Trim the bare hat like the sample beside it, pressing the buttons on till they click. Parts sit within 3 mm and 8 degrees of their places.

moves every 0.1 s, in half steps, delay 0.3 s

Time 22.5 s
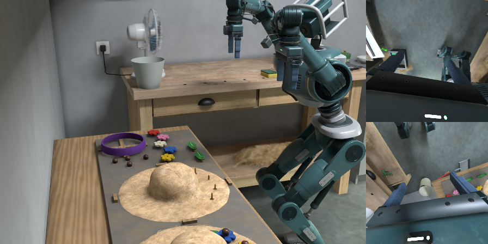C520 R554580685500600500510500401110e594540746 L585585579500600501489499599110e597545651

hold
R494506509 L501500496498502498500
R484514523 L502500492496506491500
R472524541 L503500486488512481500
R465534556 L505496479482518469500
R458540566 L504492472478526452500
R455542570 L503486470476536435500
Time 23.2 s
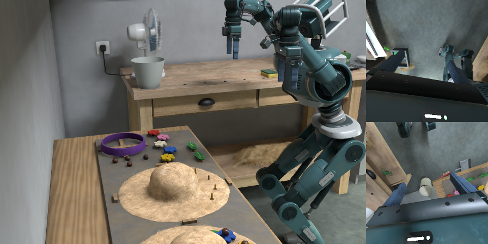C520 R551582688500600500510500401110e594540748 L585585578504600498492502600110e597545651

R453544571 L493480476477542419500e450560513
R455544572e473520557 L485470484481542405500e449572517
R455542572e475522554 L476466497484538398500e447586517
R453544569e473530555 L467464509490530393500e450594519
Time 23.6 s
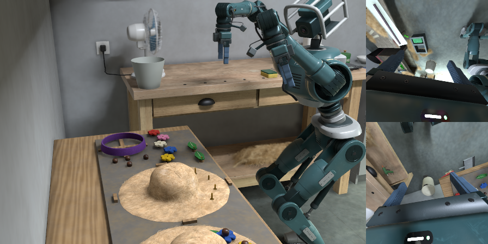C520 R542591702500600500510500401110e589541760 L586583572539589478518516597110e589553652

R453544571e471534555 L462462522494518392500e458596515
R455544570e474534551 L458460533497506395500e464594512
R458540566e474538550 L456462547496492399500e473594508
R461536561e478536542 L454464557495482405500e480590506
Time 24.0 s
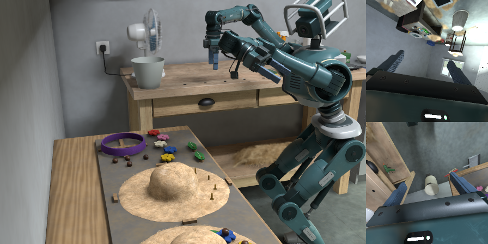C520 R533600717500600500510500401110e584546772 L580576572581538456549497587110e578570656

R468530550 L450468567492470410500e485588501
R478520534 L450470575490460418500
R488510518 L449478581484450427500e495590487
L447484588479444438500e501606478
